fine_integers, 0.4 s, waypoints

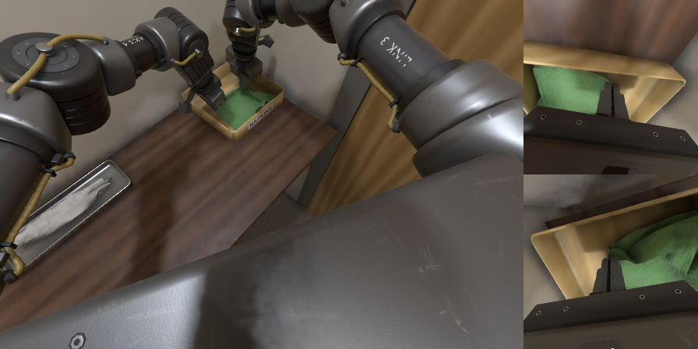R 725 -175 52, 19 4 -98, -87 -46 -18, 2. L 662 -58 51, 27 -13 -95, 87 47 19, 2. Base. Camera 110 -21 600, 43 -16 -89, -34 -94 0
72451,-17531,5183,-25694,15497,-2082,229,66210,-5769,5099,14828,24178,492,176,0,0,0

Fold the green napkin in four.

75790,-15802,3809,-24548,14868,-2971,306,69510,-4001,3739,14691,23476,2314,298,-7,0,-5
